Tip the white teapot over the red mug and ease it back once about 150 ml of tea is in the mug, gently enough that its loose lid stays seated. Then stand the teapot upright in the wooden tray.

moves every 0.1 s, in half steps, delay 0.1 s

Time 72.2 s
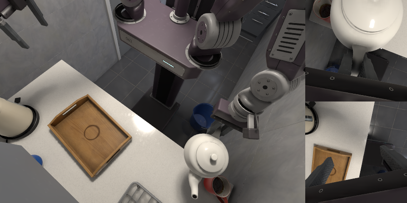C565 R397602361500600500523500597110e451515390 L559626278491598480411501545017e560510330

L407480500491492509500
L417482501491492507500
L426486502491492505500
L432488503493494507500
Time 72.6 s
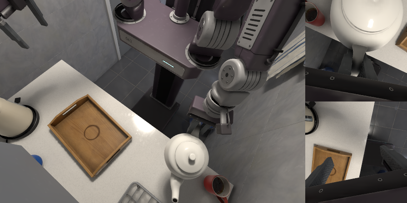C565 R397602361500600500523500597110e451515390 L541625278491597476408501538017e554509334

L434490503493496507500
L440490502493496505500
L442492504492496503500
L444494505493496505500
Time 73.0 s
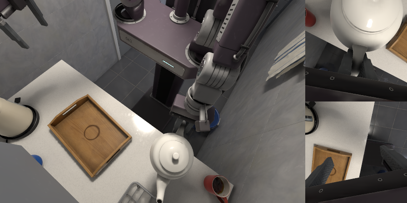C565 R397602361500600500523500597110e451515390 L530624278490596474406500535017e550509334

L444496507493496505500
L446496507493496505500
L446498507493496505500
L444500507493496505500
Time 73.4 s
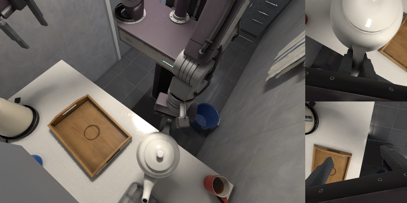C565 R397602361500600500523500597110e451515390 L517625279491596472405500531017e545510333

L441502508492494503500
L435502509492494503500
L429506513495494505500
L419510517495494505500
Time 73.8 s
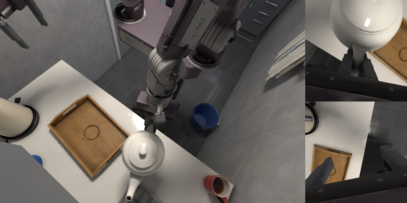C565 R397602361500600500523500597110e451515391 L504627281492595470404500527017e538512331

L412514520492494503500
L406518522492494503500
L403522527493494505500
L405528529495492505500
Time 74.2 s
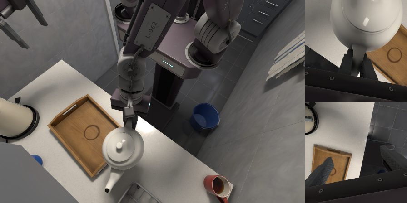C565 R397602361500600500523500597110e451515391 L485633286493595468402500521017e525518330

L409532532495494505500
L412538534494494503500
L414540535492494503500
L418544537494496503500
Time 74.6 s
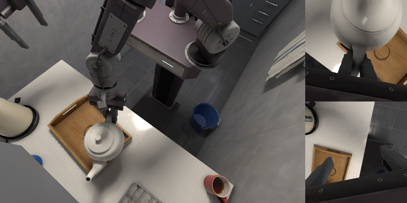C565 R397602361500600500523500597110e451515391 L466642293495594467401500516017e510528331

L422548538495496505500
L427554540494496503500
L431558541494496503500
L440558538
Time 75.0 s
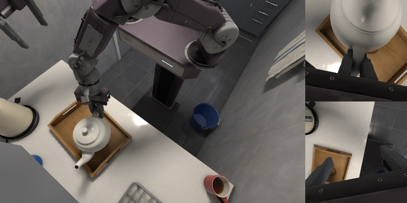C565 R397602361500600500523500597110e451515391 L449654301496594467401500512017e497542335

L452556534494498503500
L463550527494498503500
L475544521
L483536512
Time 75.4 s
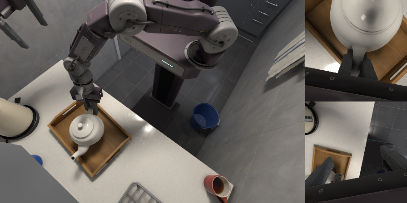C565 R397602361500600500523500597110e451515391 L439667309496594467401499510017e488558340

L491530507
L497520504
L500510502
L502500500
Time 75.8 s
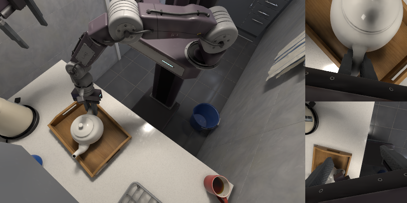C565 R397602361500600500523500597110e451515391 L436674310496594467401499510017e486566341

hold
hold
hold
L504500497500498498527
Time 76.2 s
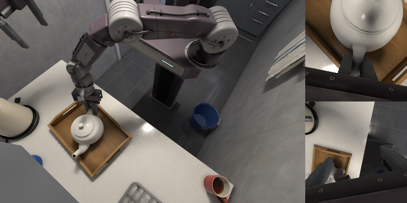C565 R397602361500600500523500597110e451515391 L436675310496594466401499510017e486567341

hold
hold
L504500499
hold
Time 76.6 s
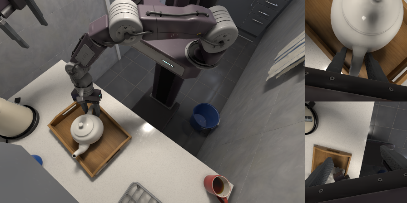C565 R397602361500600500523500597110e451515391 L436675310497594466400500510044e486568341

hold
L504492501500500500506
L504480503
L503462506500500500512
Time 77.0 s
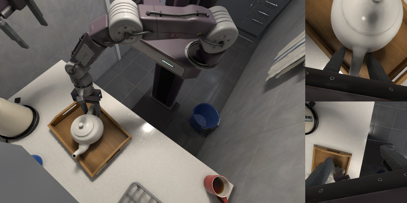C565 R397602361500600500523500597110e451515390 L436674310497594466400500510050e486568341

L503442508
L506424511500500500520
L506410513
L504402514500500500520
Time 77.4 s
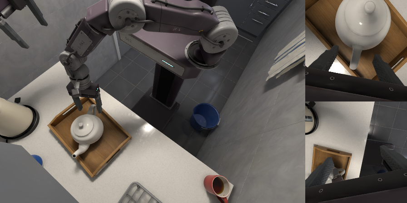C565 R397602361500600500523500597110e451515390 L437661312497594466400500510082e488559342

L504402514
L506416511500500500508
L505436507
L505460505
